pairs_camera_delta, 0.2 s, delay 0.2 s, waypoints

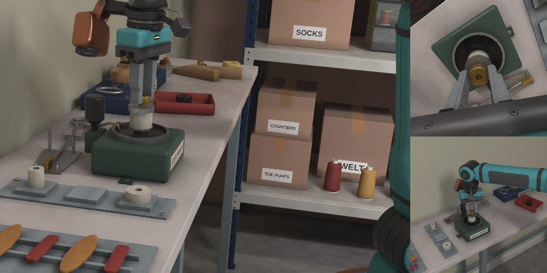R -113 -75 1130, -7 95 30, -45 24 -86, 29. Camera 414, 7 -95 -30

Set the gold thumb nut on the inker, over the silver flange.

position x=+0 y=+1 z=+0 rotation rx=-3.9 ry=+53.1 rz=+16.7 grip=-10
